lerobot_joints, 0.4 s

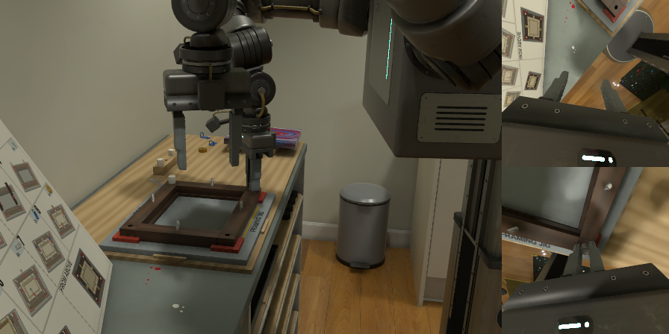R joints 95 19 -115 134 -70 -12 -1, 353 -155 56, 0 0 -100, 38 -93 0, 14. L joints 132 33 -123 134 -61 19 112, 398 235 236, 0 0 -100, -96 -28 0, 62. Torso joints 801. Base. Camera 300 968 472, 5 -95 -32, -100 -5 1
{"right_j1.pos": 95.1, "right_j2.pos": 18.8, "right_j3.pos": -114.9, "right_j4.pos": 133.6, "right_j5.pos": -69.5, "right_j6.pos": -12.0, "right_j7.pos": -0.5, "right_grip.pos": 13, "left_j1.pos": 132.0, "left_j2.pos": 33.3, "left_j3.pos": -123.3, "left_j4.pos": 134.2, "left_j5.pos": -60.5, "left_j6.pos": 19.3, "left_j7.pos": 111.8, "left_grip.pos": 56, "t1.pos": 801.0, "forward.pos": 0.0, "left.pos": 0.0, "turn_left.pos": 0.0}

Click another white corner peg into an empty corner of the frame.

{"right_j1.pos": 95.7, "right_j2.pos": 18.9, "right_j3.pos": -114.5, "right_j4.pos": 134.1, "right_j5.pos": -69.7, "right_j6.pos": -11.3, "right_j7.pos": 0.0, "right_grip.pos": 0, "left_j1.pos": 132.1, "left_j2.pos": 33.3, "left_j3.pos": -123.3, "left_j4.pos": 134.3, "left_j5.pos": -60.5, "left_j6.pos": 19.4, "left_j7.pos": 111.8, "left_grip.pos": 56, "t1.pos": 800.9, "forward.pos": 0.0, "left.pos": 0.0, "turn_left.pos": 0.0}
